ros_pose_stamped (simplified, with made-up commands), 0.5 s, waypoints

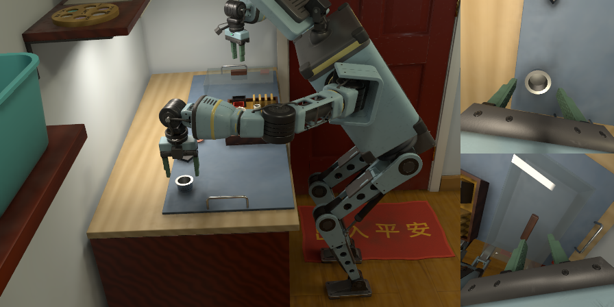R 449 -331 159, 0 1 -100, 63 -77 -1, 42. L 616 435 73, 0 0 -100, -100 0 0, 80. Base. Camera 359 1755 931, 7 -85 -52, -100 -3 -7
right_pose: {position: {x: 0.4491, y: -0.3315, z: 0.1589}, orientation: {x: -0.942, y: -0.336, z: -0.001, w: 0.004}}
right_gripper: {position: 0.0418}
left_pose: {position: {x: 0.6160, y: 0.4351, z: 0.0728}, orientation: {x: 0.706, y: -0.708, z: -0.001, w: 0.002}}
left_gripper: {position: 0.0803}
base: {forward: 0.0000, left: 0.0000, turn_left: 0.000}

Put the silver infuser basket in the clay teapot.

right_pose: {position: {x: 0.4513, y: -0.3374, z: 0.1549}, orientation: {x: -0.939, y: -0.343, z: -0.002, w: 0.000}}
left_pose: {position: {x: 0.6160, y: 0.4351, z: 0.0668}, orientation: {x: 0.710, y: -0.705, z: -0.004, w: -0.001}}
base: {forward: 0.0003, left: -0.0004, turn_left: 0.000}
